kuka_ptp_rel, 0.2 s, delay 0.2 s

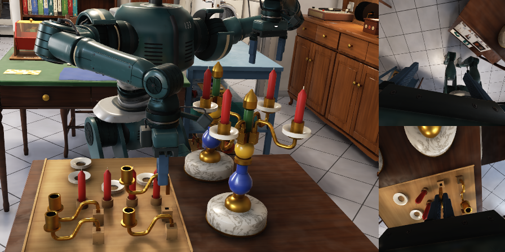R joints 103 40 -110 68 -75 82 -41, 576 -296 110, 1 3 -100, 91 -41 0, 7. L joints 136 77 -99 135 -56 108 -117, 260 282 252, 0 0 -100, 0 -100 0, 110. Torso joints 320. Base. Camera 1258 -733 543, -75 55 -36, 57 82 7

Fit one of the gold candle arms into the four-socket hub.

R: PTP_REL {A1 4.59, A2 -0.91, A3 0.80, A4 -1.60, A5 1.89, A6 5.03, A7 -1.74}
R: GRIP(0.0)
L: PTP_REL {A1 0.14, A2 -0.14, A3 0.11, A4 -0.17, A5 0.22, A6 0.14, A7 0.05}
SET_torso({t1 -1.4})
